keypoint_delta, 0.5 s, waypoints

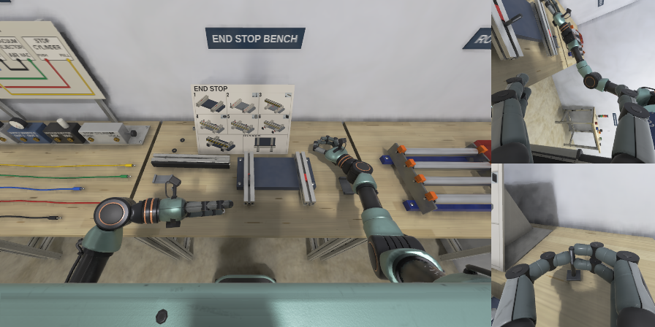R 337 628 581, -34 22 92, 94 -1 35, 2, tips 0 -11 129, 12 8 130, -12 8 130. L -63 462 191, 96 24 16, 28 -91 -30, 126, tips 0 75 145, 12 -74 147, -12 -74 147. Base. Head 0 54. Camera 1539, 0 81 58, 100 0 0

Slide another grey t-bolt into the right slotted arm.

R504425402416499432398499443t500508495i500492496m500493496 L500500500t500500500i500500500m500500500 B500500500 E499500
